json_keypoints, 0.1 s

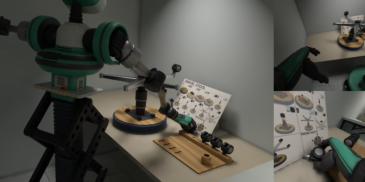R 567 -450 28, 44 -19 -88, 7 -97 24, 42, tips 15 18 124, 25 77 125, 6 71 125, -10 40 60, -21 40 54. L 372 521 375, -15 -46 -88, -95 30 1, 93, tips 15 7 124, 24 -101 125, 6 -101 125, -10 -40 66, -21 -39 59. Base. Camera -1068 -913 761, 85 44 -29, 47 -88 5
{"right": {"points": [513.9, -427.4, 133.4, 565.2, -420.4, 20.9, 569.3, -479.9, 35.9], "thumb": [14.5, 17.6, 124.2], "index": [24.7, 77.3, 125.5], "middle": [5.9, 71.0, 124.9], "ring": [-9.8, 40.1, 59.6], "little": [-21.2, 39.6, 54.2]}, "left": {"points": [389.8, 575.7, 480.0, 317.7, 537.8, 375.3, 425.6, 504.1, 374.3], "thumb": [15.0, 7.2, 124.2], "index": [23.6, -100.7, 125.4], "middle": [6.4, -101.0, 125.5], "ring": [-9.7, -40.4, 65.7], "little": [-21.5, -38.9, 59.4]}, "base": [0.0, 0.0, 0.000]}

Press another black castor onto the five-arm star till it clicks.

{"right": {"points": [514.0, -427.3, 134.1, 565.8, -427.5, 23.4, 568.9, -472.7, 34.8], "thumb": [18.9, 59.5, 109.8], "index": [21.9, 52.0, 119.3], "middle": [5.2, 53.6, 118.6], "ring": [-9.8, 41.1, 56.6], "little": [-21.2, 40.6, 52.2]}, "left": {"points": [389.9, 575.4, 480.2, 317.8, 537.6, 375.5, 425.7, 503.8, 374.4], "thumb": [15.2, 7.6, 124.5], "index": [23.6, -100.9, 124.8], "middle": [6.7, -101.7, 124.9], "ring": [-9.7, -40.4, 65.3], "little": [-21.3, -38.9, 59.4]}, "base": [0.1, 0.1, 0.000]}
